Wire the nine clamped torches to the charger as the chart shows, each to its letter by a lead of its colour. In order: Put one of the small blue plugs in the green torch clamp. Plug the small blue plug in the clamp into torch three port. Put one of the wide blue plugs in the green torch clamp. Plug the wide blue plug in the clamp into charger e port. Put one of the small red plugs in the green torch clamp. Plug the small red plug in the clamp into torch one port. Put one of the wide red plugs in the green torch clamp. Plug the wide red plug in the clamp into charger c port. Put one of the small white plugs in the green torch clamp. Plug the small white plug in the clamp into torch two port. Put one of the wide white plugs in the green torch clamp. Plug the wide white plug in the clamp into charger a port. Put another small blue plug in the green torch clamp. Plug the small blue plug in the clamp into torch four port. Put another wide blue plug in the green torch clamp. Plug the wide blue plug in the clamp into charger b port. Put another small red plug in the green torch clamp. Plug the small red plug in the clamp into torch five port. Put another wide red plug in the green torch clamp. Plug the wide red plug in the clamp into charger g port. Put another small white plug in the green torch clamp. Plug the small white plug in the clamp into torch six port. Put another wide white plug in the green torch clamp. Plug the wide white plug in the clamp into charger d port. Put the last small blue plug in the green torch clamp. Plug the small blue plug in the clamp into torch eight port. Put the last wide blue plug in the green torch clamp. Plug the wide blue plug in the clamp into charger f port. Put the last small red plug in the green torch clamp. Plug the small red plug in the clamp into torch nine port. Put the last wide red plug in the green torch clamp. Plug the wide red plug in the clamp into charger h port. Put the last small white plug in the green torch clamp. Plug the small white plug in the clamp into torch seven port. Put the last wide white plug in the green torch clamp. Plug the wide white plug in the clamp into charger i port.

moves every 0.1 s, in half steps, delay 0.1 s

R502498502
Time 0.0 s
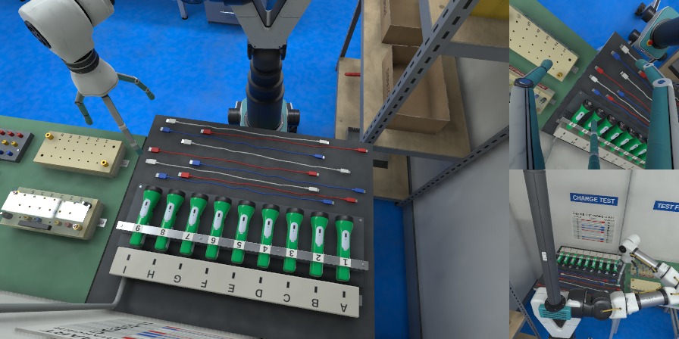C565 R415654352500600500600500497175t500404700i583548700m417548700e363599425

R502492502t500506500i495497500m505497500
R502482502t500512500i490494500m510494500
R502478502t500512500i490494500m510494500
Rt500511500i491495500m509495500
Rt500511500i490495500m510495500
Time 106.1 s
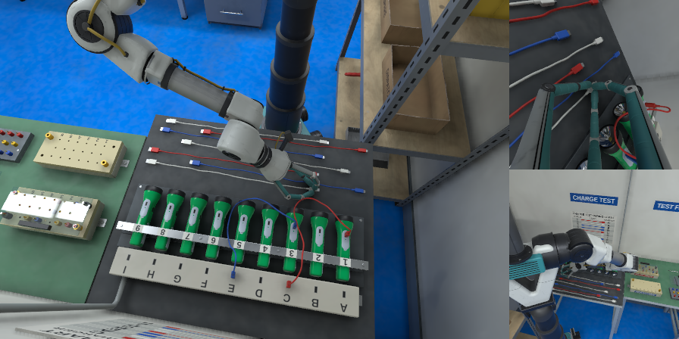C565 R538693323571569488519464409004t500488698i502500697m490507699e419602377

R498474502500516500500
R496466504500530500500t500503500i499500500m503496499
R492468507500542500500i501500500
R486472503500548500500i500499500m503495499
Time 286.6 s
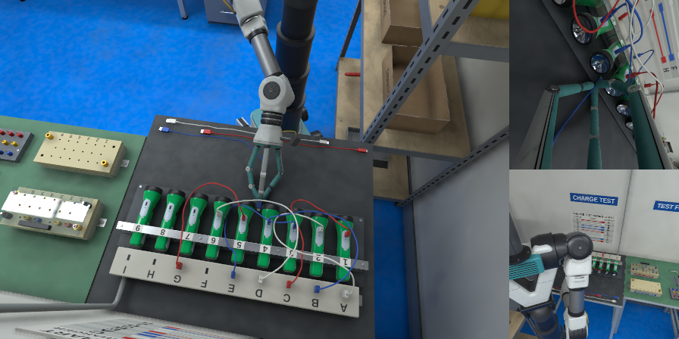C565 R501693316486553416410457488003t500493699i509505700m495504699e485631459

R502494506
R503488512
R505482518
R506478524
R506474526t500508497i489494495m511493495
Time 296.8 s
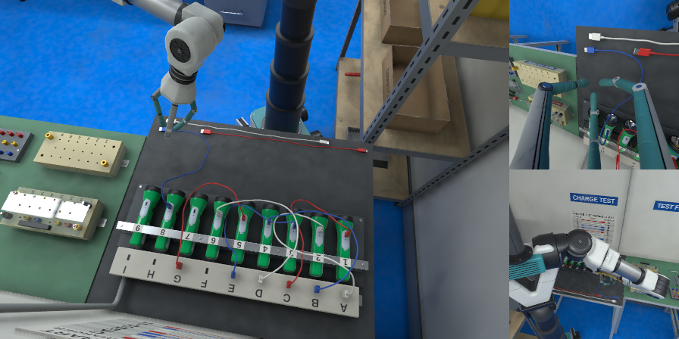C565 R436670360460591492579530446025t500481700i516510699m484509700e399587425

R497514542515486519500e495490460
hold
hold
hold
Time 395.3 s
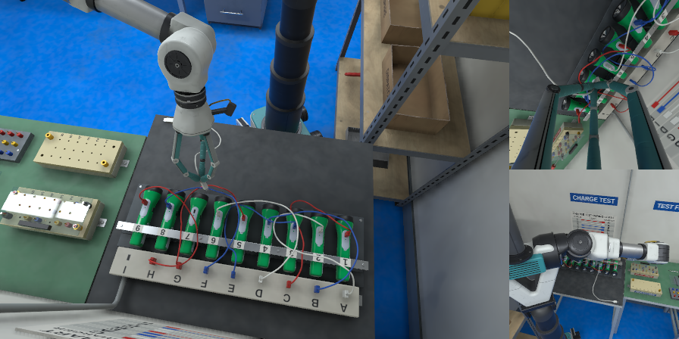C565 R463660316496593463492463408001t500494699i506503699m493503700e394567393

R474516452518460529500e535376375
R476518452522462528500e563346347
R481520455526466528500e596334334
R491524461530470526500e630356332
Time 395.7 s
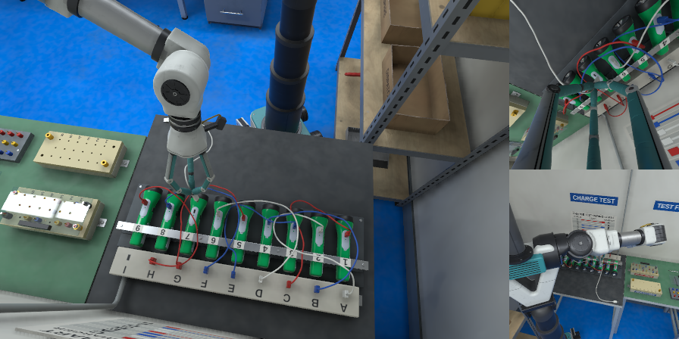C565 R458663309489595471518473405001t500494699i506503699m493503700e399549374

R501526464534476526500t500509497i488493495m514493495e649386342
R510530469538480527500t500510497i487493495m515492494e662420355
R514530473538484525500t500511496i486492494m516492493e659454376
R515522483530488520500e618480415
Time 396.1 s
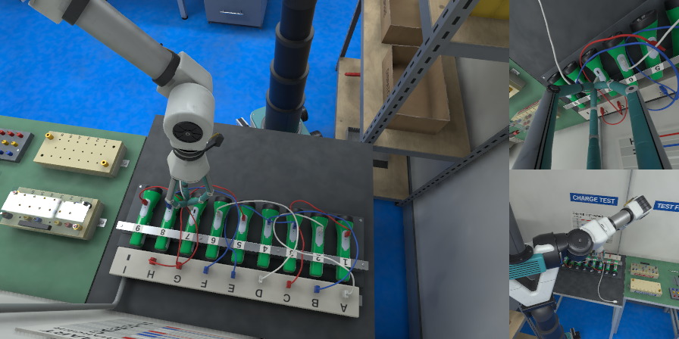C565 R455668303477596487535496407000t500494699i506503699m493503700e427527343

Rt500507497i491495496m511494495
hold
Ri490494496m512494495
hold
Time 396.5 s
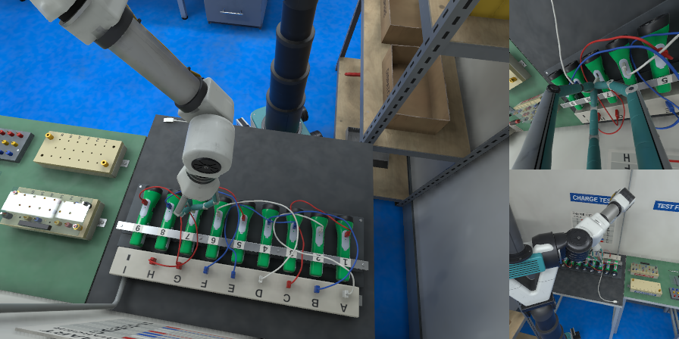C565 R457670302471596496539508408001t500494699i506503699m493503700e435526338

hold
R502498502
hold
R502500504
R504506506500498506500
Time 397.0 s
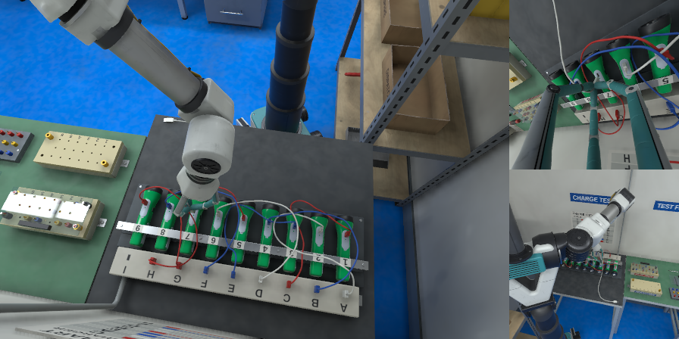C565 R456670302471596496539508408001t500494699i506503699m493503700e435526337

R507510508501496510500
R507510508
hold
hold
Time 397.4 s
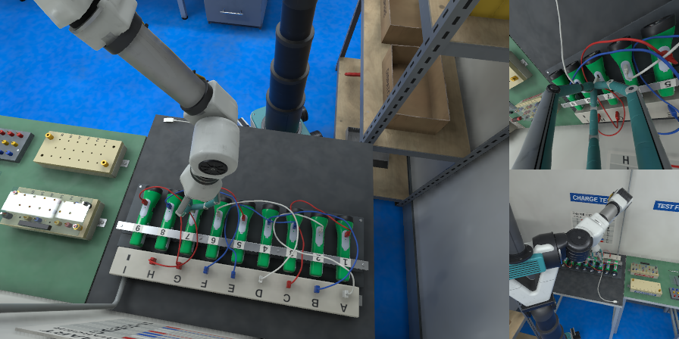C565 R457672302467594496540510409001t500494699i506503699m493503700e439527335

hold
hold
hold
hold
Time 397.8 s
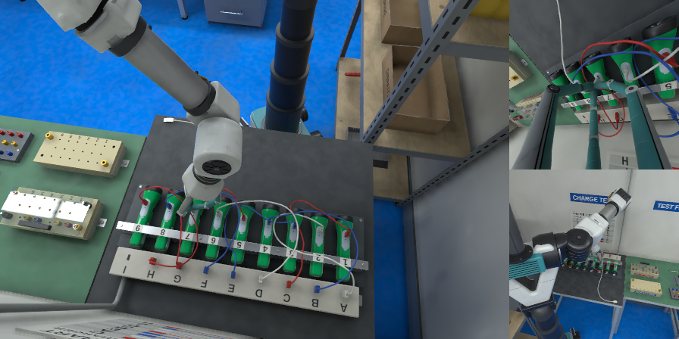C565 R457672302467594496540511409001t500494699i506503699m493503700e439527335

hold
R500496504
hold
hold
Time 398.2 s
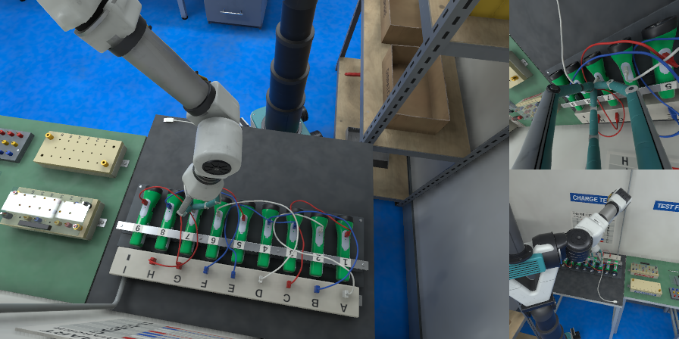C565 R457672303467594496540511409001t500494699i506503699m493503700e439527335

R500498504
R500500504
R500504504e508502495
R500506502500500498500e508502495
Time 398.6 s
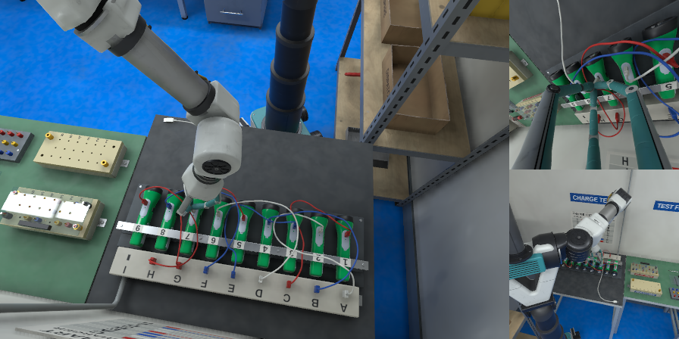C565 R457672303467594496540511409001t500494699i506503699m493503700e439527335

R498508504501500488500e488498507
R494510504502500478500t500509497i489494495m513494495e454506526
R486510507504500470500i488493495m515493494e429508541
R485514509505500465500t500511496i486492494m516492493
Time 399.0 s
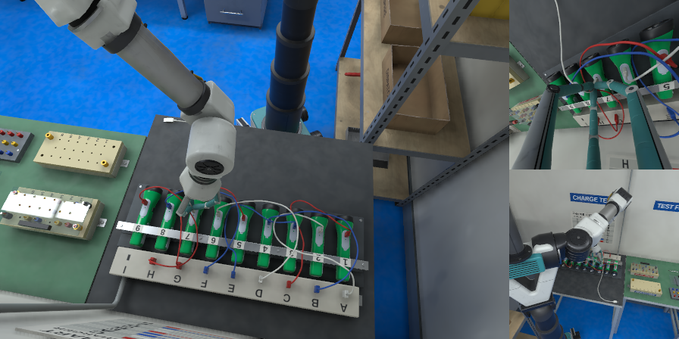C565 R457673303473596497541509409000t500494699i506503699m493503700e438526336

R487516509504500474500
R491518509
R494520506
R496520504
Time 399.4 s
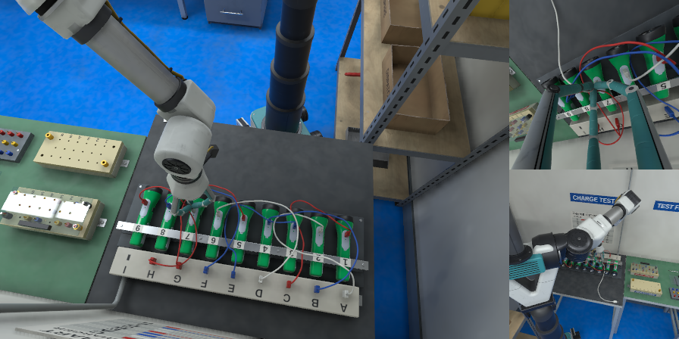C565 R456675304486599498542505409000t500494699i505503699m493502699e428527342

hold
hold
hold
R498516504t500510497i487493495m515493495
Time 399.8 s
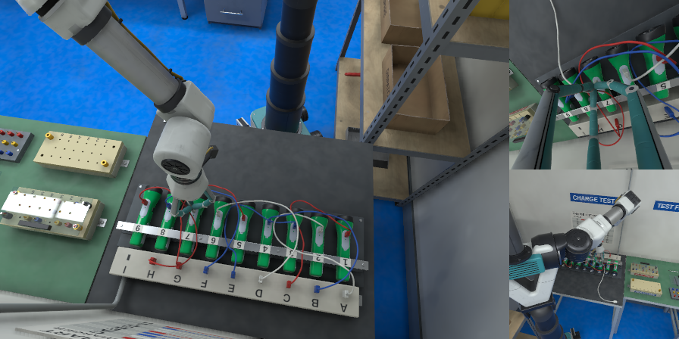C565 R456675303486599498542504409000t500494698i506503699m493503699e428528342

R498514502t500509498i488493496
R500506500t500508498i489494496m514493496
R502498502m513494496
R502496502t500504498i494496497m509496497
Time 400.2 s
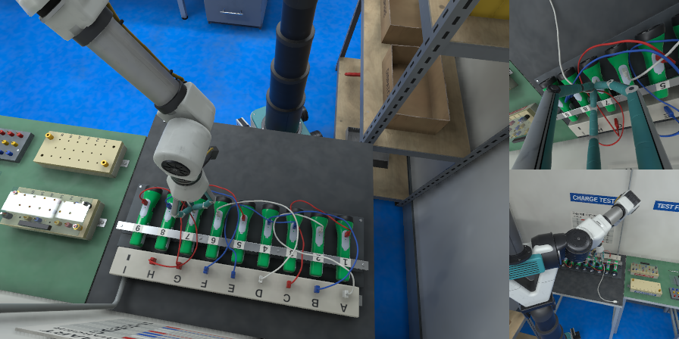C565 R457675303486599498542504409000t500494699i506503699m493503699e428528342

Rt500497500i501501500m501501499
Rt500492501i506504501m495504500
Rt500492501i507504501m494505500
Ri506504500
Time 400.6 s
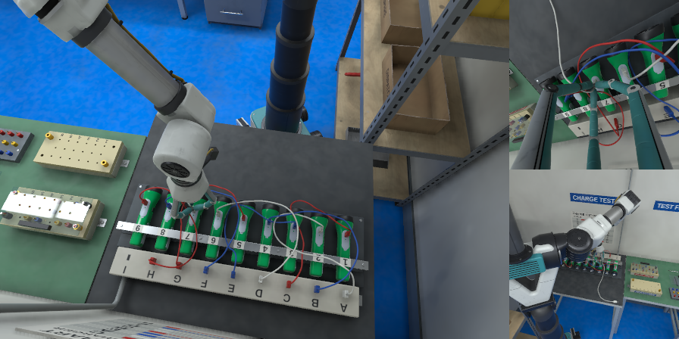C565 R457675303486599499542505409009t500489699i509505699m490505699e428527342

Ri502501500
hold
R502492504t500498500i501501500m499501500
R504470506496500498500i501501500
R507442510492498495500t500498500i502501500m498501500
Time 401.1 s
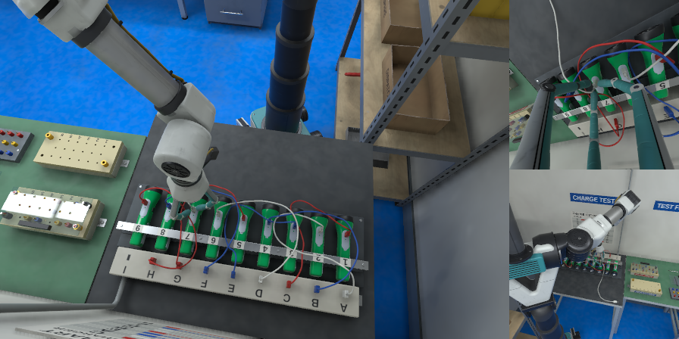C565 R457675303486599499542505409017t500485700i513508700m487508699e428527342

R505418518483498493500
R506412528477496492500
R506434526481496493500e405524591
R507462517e421554574
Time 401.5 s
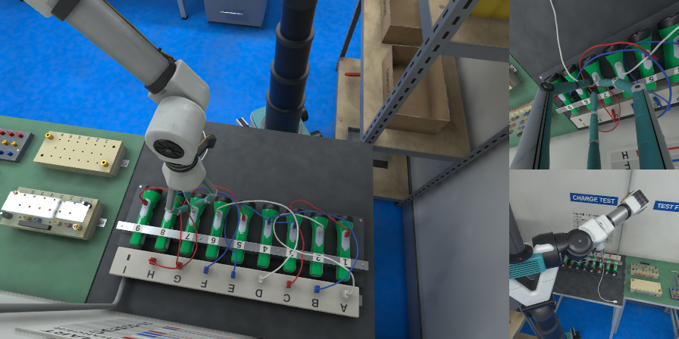C565 R457663305490599490543495410022t500483700i515509700m485509699e414525355

Re440570555
R504494502498500500500e455576543
Re465568537
Re470558532
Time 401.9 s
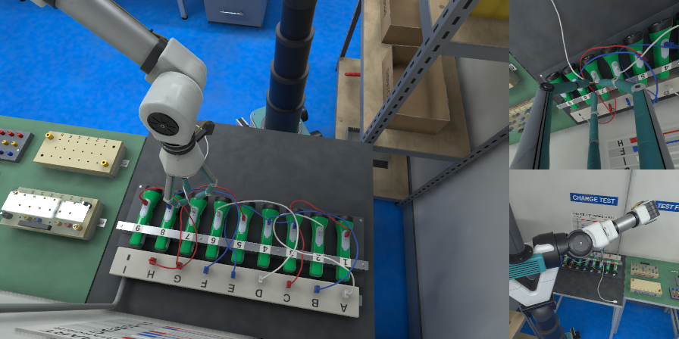C565 R458660305491599487544492410022t500483700i515509700m485509699e408533361

R497494514496498500500t500498500i501501500m499501500e464568549
R493488541490492501500e441608601
R487484573484486501500i501501500e428650658
R478490608480478503500e433678706
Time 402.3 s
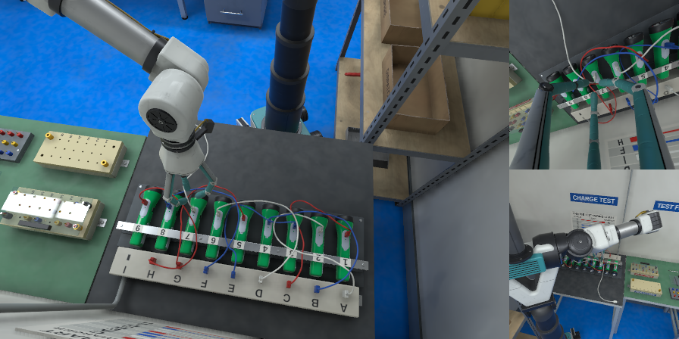C565 R458660307491599485545491411024t500481700i516509700m484509699e402543369

R470498629479474508500e457678734
R464510639483472513500e486660738
R464514633489472517500e515646731
R468512607495478518500e562670712
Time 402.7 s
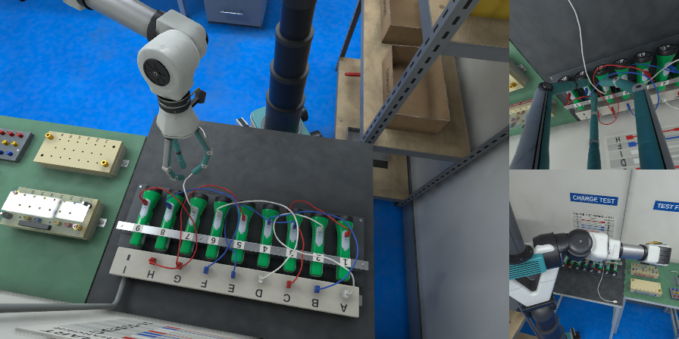C565 R454659323492596474556483419025t500481700i516510700m484510699e393570401

R480512578501484516500e612700684
R492512555505488514500e654712651
R501514546509488511500e669690614
R501514544509488513500e661648584
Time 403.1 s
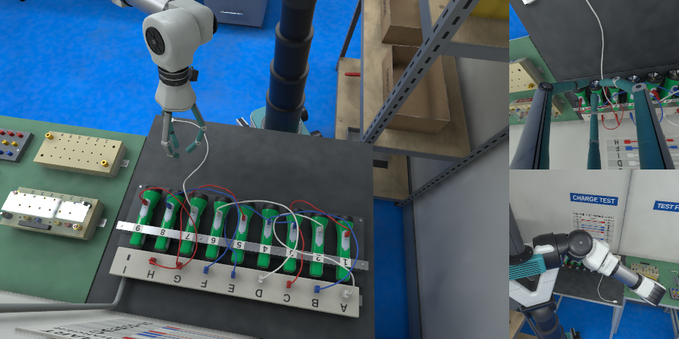C565 R449661339486595472566488426025t500481700i516510700m484510699e413606437

R496518556513486519500e631602564
R489522571520482527500e586556552
R486528585526478532500e535514539
R483530594529476536500e496484530
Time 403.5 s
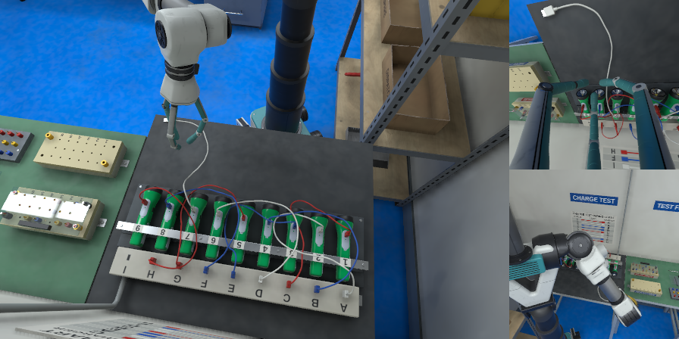C565 R448664346481595477572497431025t500481700i516510700m484510699e428618444

R481532596531476538500
R481532596531474538500
R481532596531474538500
R481532596531474536500
